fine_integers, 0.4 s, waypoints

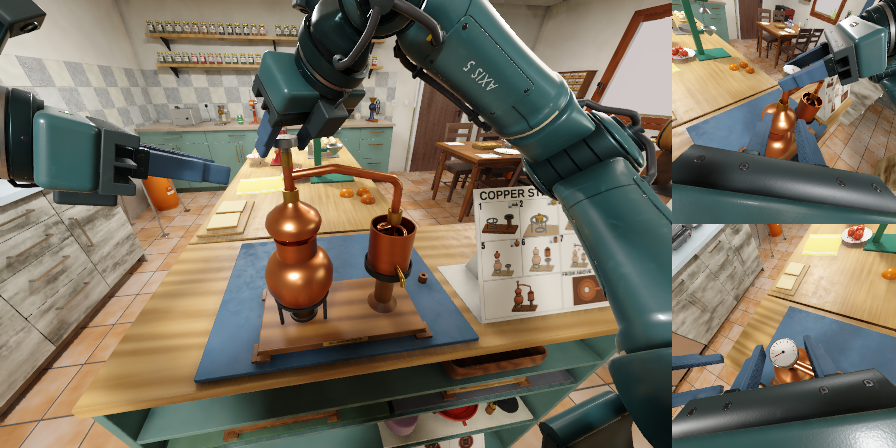R 462 -50 389, 65 35 -67, 46 -89 -1, 53. L 404 41 376, 47 -78 -40, -86 -52 0, 33. Base. Head -17 31. Camera 116 -26 458, 82 -24 -51, -28 -96 0
46159,-4992,38914,-26272,-6336,-11598,5347,40383,4121,37644,19651,-11111,12840,3250,0,0,0,-2885,5397

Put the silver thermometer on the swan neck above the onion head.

45545,-5345,39871,-26272,-6327,-11598,5424,39878,4950,37323,19648,-11113,12845,3250,-23,-15,-4,-2880,5398
